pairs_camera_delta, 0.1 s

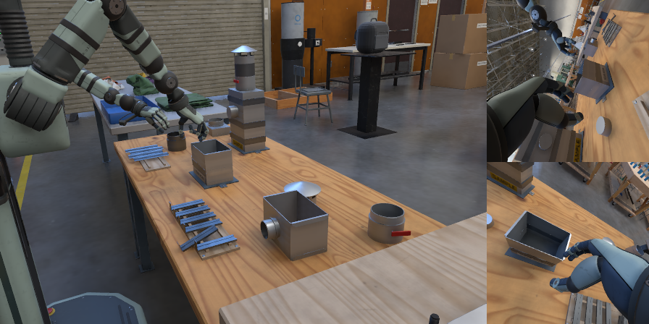R -174 -86 1228, -21 83 52, 97 13 20, 48, tips 13 10 104, 20 69 105, 5 73 105, -9 34 55. L -319 -133 1490, 64 75 18, -55 27 79, 31, tips 13 -18 104, 20 -62 105, 5 -62 105, -8 -34 55. Base. Camera 521, -4 -94 -34

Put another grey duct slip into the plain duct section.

R: position x=-20 y=+2 z=+24 rotation rx=+3.5 ry=+1.2 rz=+7.6 grip=-20 thumb thumb_x=+0 thumb_y=+12 thumb_z=+0 index index_x=+0 index_y=-11 index_z=+0 middle middle_x=+0 middle_y=-12 middle_z=+0 ring ring_x=+0 ring_y=+0 ring_z=+0 | L: position x=-6 y=+13 z=+17 rotation rx=+3.0 ry=+1.6 rz=+8.8 grip=+1 thumb thumb_x=+0 thumb_y=+1 thumb_z=+0 index index_x=+0 index_y=+0 index_z=+0 middle middle_x=+1 middle_y=+0 middle_z=+0 ring ring_x=+0 ring_y=+0 ring_z=+0 | base forward=+0 left=+0 turn_left=+0.0
